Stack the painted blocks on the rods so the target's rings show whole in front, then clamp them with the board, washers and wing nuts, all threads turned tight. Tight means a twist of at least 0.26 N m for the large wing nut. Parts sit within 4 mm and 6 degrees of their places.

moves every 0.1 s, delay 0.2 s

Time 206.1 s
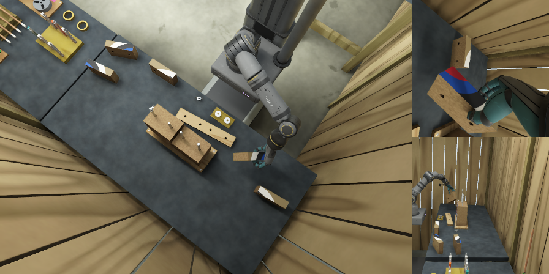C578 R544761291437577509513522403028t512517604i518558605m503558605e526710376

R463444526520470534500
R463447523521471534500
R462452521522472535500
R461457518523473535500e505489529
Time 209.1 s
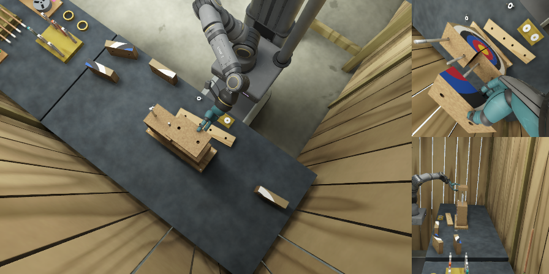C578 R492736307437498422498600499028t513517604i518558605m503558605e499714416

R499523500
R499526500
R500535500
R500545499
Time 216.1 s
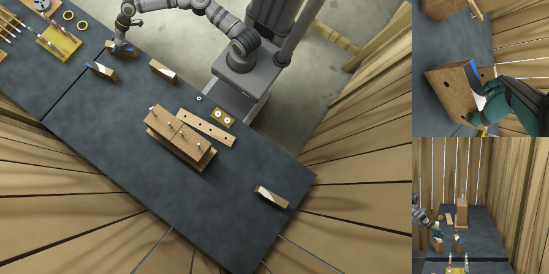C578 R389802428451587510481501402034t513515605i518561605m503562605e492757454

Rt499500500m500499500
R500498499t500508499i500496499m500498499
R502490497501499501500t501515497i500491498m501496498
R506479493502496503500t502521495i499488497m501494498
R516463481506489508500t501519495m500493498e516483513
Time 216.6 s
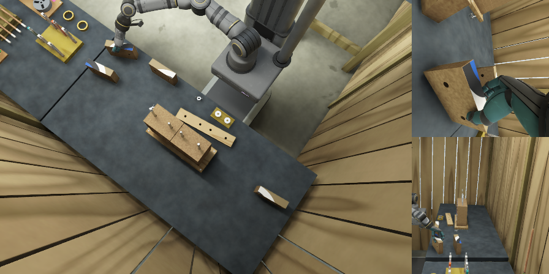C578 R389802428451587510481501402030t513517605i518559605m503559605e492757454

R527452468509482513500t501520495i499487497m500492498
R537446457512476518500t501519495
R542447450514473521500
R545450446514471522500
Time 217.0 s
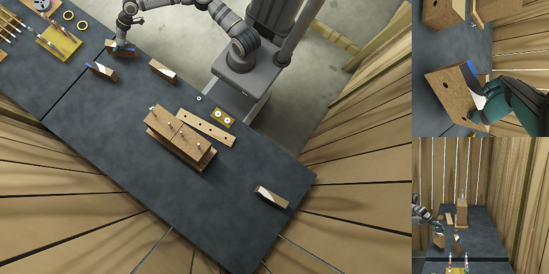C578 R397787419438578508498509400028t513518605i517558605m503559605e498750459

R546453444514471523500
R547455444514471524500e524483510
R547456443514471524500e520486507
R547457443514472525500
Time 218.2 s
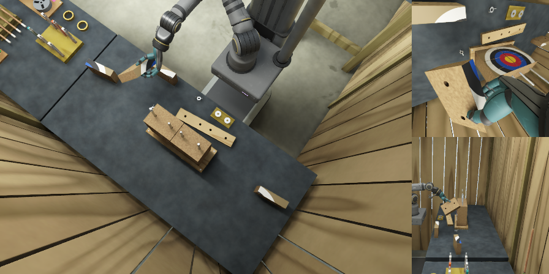C578 R438746369409520462541567437028t514518605i517559605m503559605e515733462

R551464445513475526500
R551467444513474526500
R552470443512473526500
R552475442512472525500
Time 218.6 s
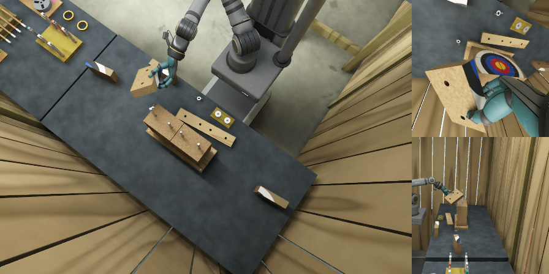C578 R454734351419503441533585458028t514518605i517559605m503559605e513728458

R552480441512470524500
R552486439512469522500
R551493437512467521500
R550502436512466519500
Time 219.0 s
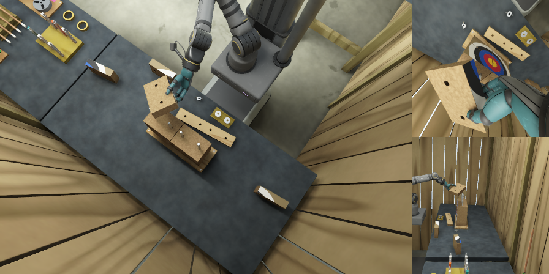C578 R471727333442494419519596479028t514518605i517559606m503559605e506723449

R547510438512465518500
R539516447510470514500t499519495
R528519460507476510500
R516516475504485505500
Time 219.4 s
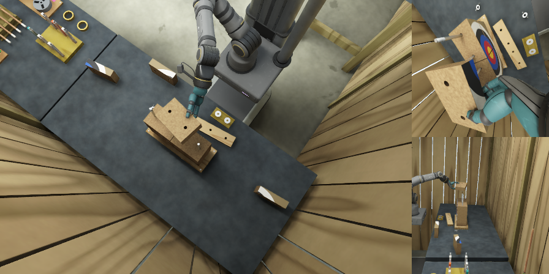C578 R488729311479498402503600497028t514518605i517559606m503559605e497721434

hold
hold
hold
R500500500
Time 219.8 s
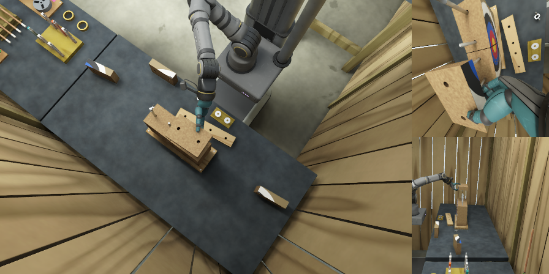C578 R491733306488500401500600500028t513518605i517559606m503559606e494722429

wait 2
R500499500500500501500
R499500500500501501500
R499501501500502502500
R499502501500503502500
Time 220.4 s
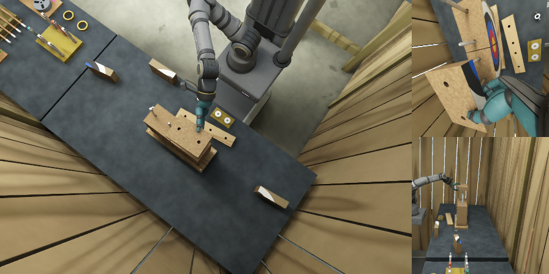C578 R491733306488500401500600500028t513518605i517559606m503559606e494722429

R500503501501504503500
R500503500
R500504500
R499506500500501501500e505496502
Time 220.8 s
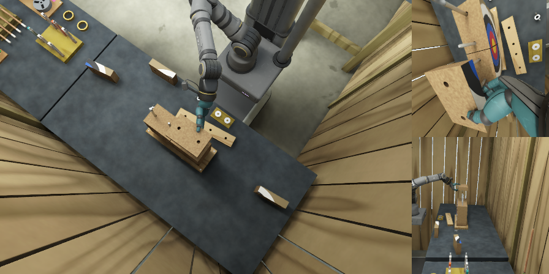C578 R491734307485500401497600501028t513518605i517559606m503559606e496720429

R499510501
R500515501
R500518500
R500522500
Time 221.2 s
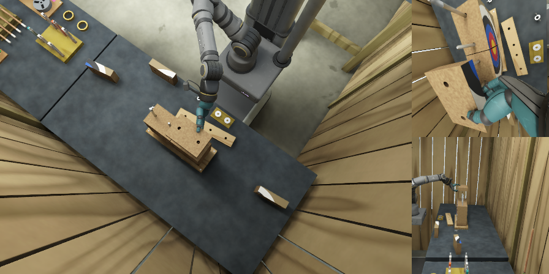C578 R491737307484500401497600501028t513518605i517559606m503559606e497719430

R499524500
R500527500
R500529500
R501530499
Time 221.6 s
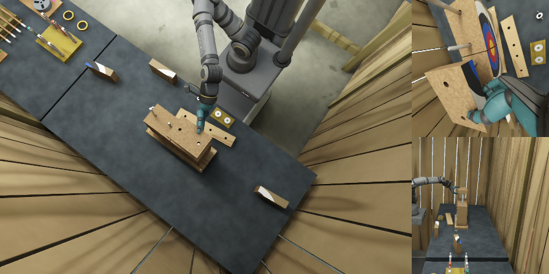C578 R491744307484500401497600501028t513518605i517559606m503559606e497719430

R500531499
R500526499
R500517500
hold
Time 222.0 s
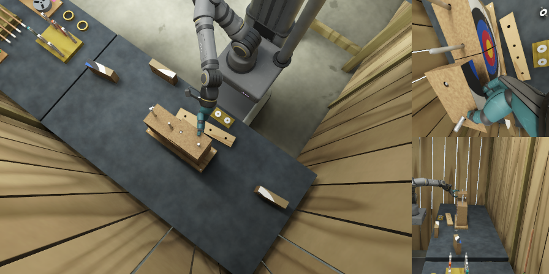C578 R491753307484500401497600501028t513518605i517559606m503559606e498718430

hold
hold
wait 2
R502502502t500514496i500490497m500495498
R504504505t500505499i500496499m500498499
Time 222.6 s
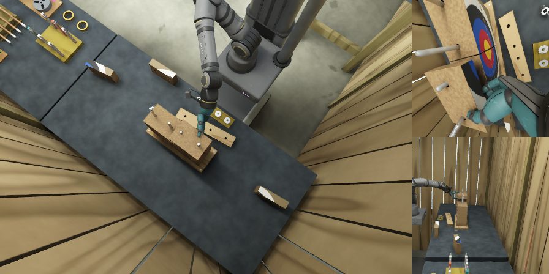C578 R491755307484500401497600501028t513518605i517559606m503559606e499717429

R506505508t500499500i500501500m500501500
R507504510t500499500i500502500m500502500
R508505511t499499500i500503500m500503500
R507504510t499499500i500502500m500503500
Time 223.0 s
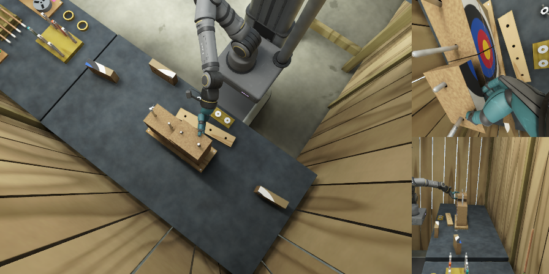C578 R493756308484500401497600501032t514515605i518560606m503560606e500717431

R506505507t499495500i500506500m500506500
R504504506t499491500i500511500m500511500
R505502507m500510500
R505499510500501499500i500507500
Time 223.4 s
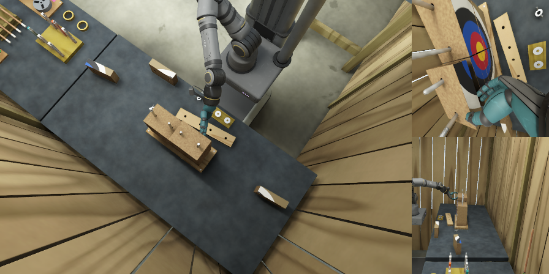C578 R495758311484500401496600501042t513512605i518567606m503566606e501717433

R498494518499505494500
R488490527497510488500
R470487536495517479500i500499500
R456487542492524473500
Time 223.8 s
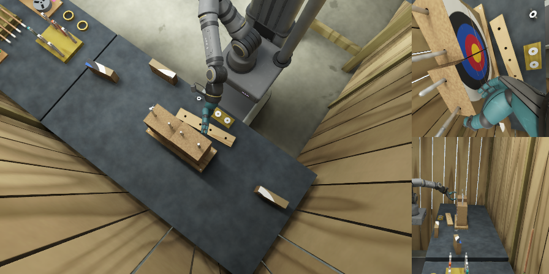C578 R495757316480500402501600500054t513506605i518574606m503573606e501719438

R444488543490528469500e509527539
R438490543489531468500
R434493542488532468500
R432495541487533469500
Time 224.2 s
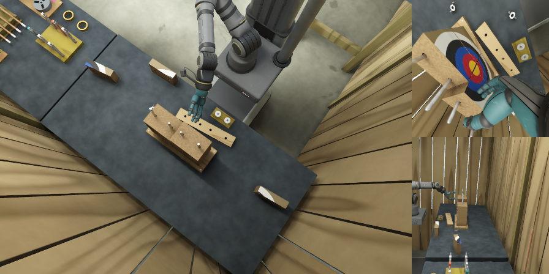C578 R477753331451502413532593484054t513506605i518573606m503573605e503728450

R431498541486534470500
R430502541486534470500
R430507541486534471500
R429512540486534471500
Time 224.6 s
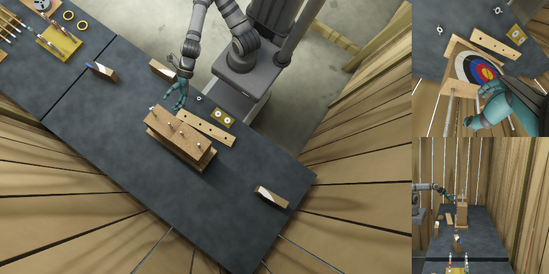C578 R457752342428509431548578460054t513506605i518573606m503573605e507732456

R429518540486535472500
R430523540486535473500
R432528540487534474500
R433531540487534475500
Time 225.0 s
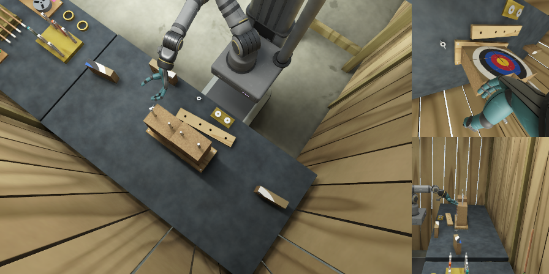C578 R435757356413526458549554431054t513506605i518573606m503573605e507731456

R434535539486534477500
R434537539486535478500
R434538539485535479500
R434538540485536480500
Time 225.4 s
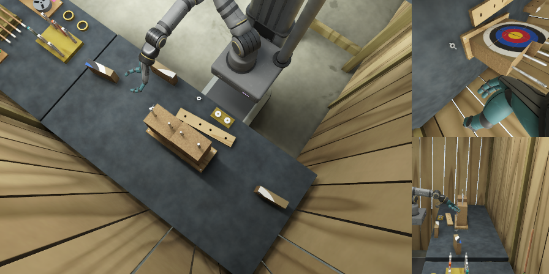C578 R414768369412545485531531410054t513506605i518573606m503573605e502731452

R435539541485537482500
R436539541485538483500
R437540542486539484500
R439540541486538486500
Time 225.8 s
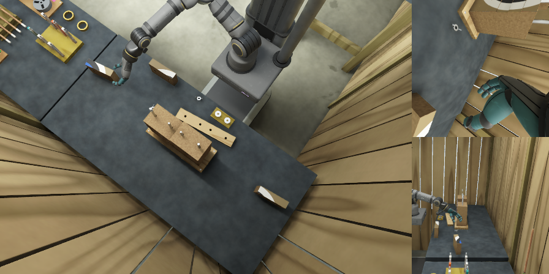C578 R394781383423563509498512401054t513506605i518573606m503573605e495732445

R449538534489533489500
R463534525491525493500
R478523514495516496500
hold
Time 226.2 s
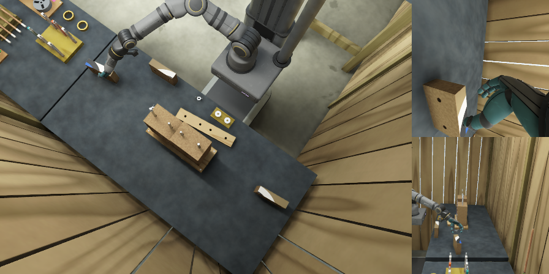C578 R377795396440576526460500408054t513506605i518573606m503573605e486738435

hold
hold
hold
R501507499t500502500i500499500m500497500
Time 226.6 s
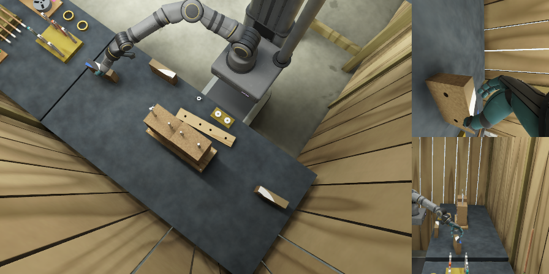C578 R375797397442577528456500410054t513506605i518573606m503573605e484740432

R501515499t500504500i500497500m500495500
R501519499t500504500
R500517499t500504500i500496500m500495500
R500511499501500500500t500504500i500496500m500495500
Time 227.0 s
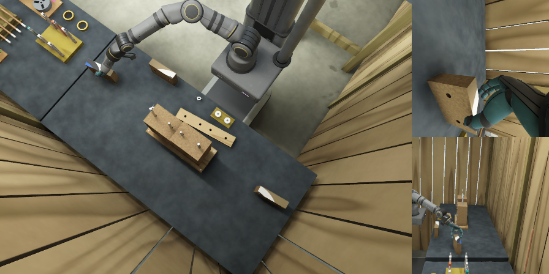C578 R376801397442577528456500410048t513509605i518570606m503568606e484741432

Rt500504500i500496500m500494500
Rt500504500i500495500m500494500
Rt500504500i500495500m500494500
Rt500504500i500494500m500494500
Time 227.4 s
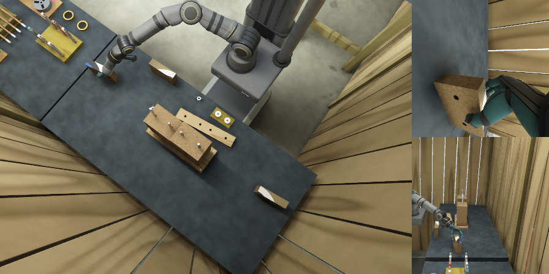C578 R376803397442576529456500410038t513513605i518565606m503562606e483742432

Rt500504500i500494500m500494500
Rt500501500i500493500m500499500
R501499500500500499500t500499500i500493500
R504491498498502497500t500502499i500498499m500498499
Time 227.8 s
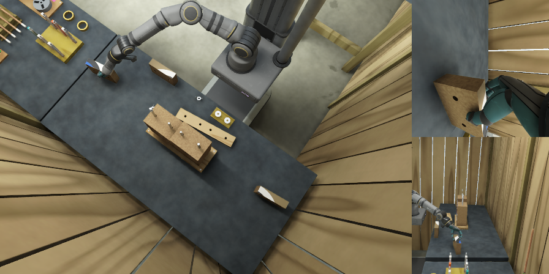C578 R376803397442576529456500410031t513515605i518559606m503559606e483742432

R509481496496505493500t500510498i500495498m500495498
R520469490491512486500t501519496i500492497m500493498
R532463484486519477500t502523494i500488496m501492497
R541461479482525472500t502522495e514466490
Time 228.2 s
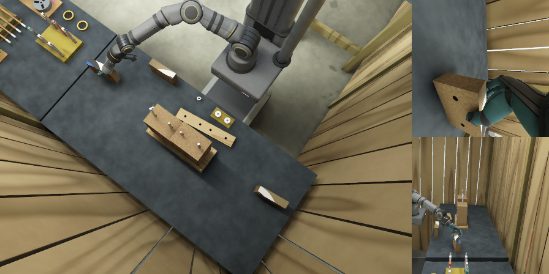C578 R379797395451582528450500413029t513516604i518557605m503557605e484738431

R546462477480528469500t501521495i499488497e515468490
R547462477479530469500
R548461477480531469500
R548459476480532469500
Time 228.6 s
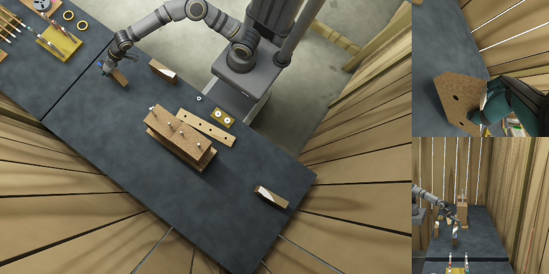C578 R392788389482596520430502428028t513517604i518557605m504557605e489728428

R549456476481533469500
R549452477481533469500
R550449477481533468500
R550447478481532468500
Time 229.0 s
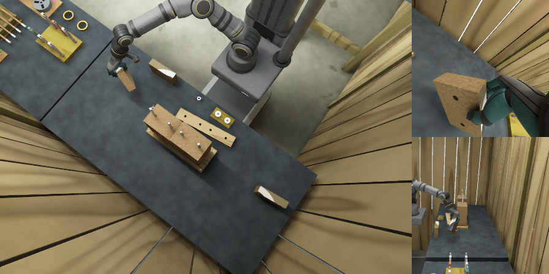C578 R410773380521598496411517458028t513517604i517557605m504557605e494720424

R550445478480531467500
R550445477480530467500
R550446476480530466500e520485501
R548449474481529466500
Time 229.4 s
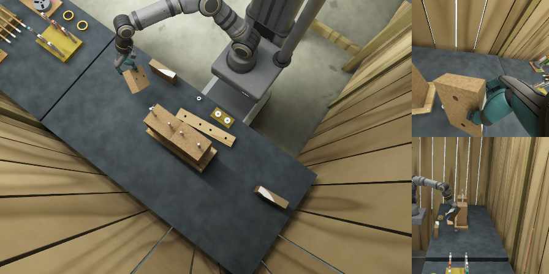C578 R424758374543585469410539479028t513517604i517557605m504557605e501713423

R546453472481529466500
R542457470481529466500
R540462467482530465500
R536468465483531465500
